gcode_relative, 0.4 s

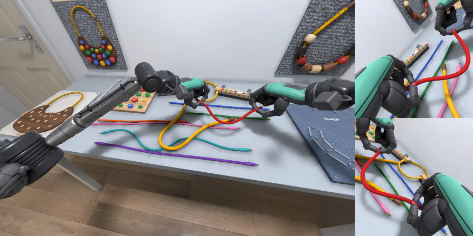R 574 -169 91, 15 30 -94, 80 53 29, 0, tips 17 39 105, 19 56 107, 7 45 62, -10 43 56, -22 42 51. L 592 10 91, 16 -31 -94, -71 62 -33, 0, tips 18 -41 105, 18 -58 107, 7 -45 63, -10 -43 56, -22 -42 51. Base. Head 10 27. Camera 217 16 379, 70 16 -69, 17 -98 -5

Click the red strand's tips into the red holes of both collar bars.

T1 G91 G1 X19.7 Y32.1 Z-0.1 A4.1 B-5.6 C15.1 S0.0
T2 G91 G1 X14.6 Y18.1 Z0.2 A-4.2 B-4.1 C-10.6 S0.0
